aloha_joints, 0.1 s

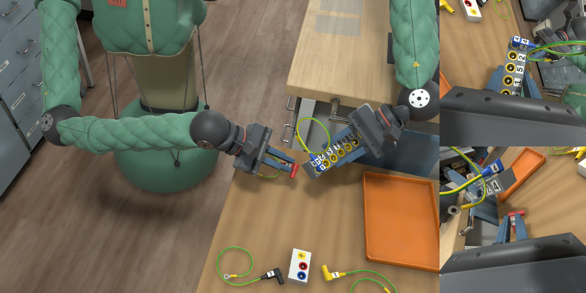R joints 63 -9 -62 83 -111 54 18, 692 510 101, 1 88 -47, 85 -26 -46, 12. L joints -20 133 -19 95 15 62 -78, 686 610 148, 23 -72 -66, -62 -63 47, 40. Torso joints 471. Camera 1282 418 868, -63 -7 -77, -11 99 0
[-0.342, 2.325, -0.333, 1.657, 0.267, 1.090, -1.366, 0.36, 1.100, -0.160, -1.083, 1.443, -1.943, 0.936, 0.312, 0.11, 0.471]

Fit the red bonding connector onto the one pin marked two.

[-0.342, 2.325, -0.333, 1.656, 0.268, 1.092, -1.365, 0.27, 1.071, -0.160, -1.074, 1.511, -2.076, 0.922, 0.552, 0.00, 0.471]
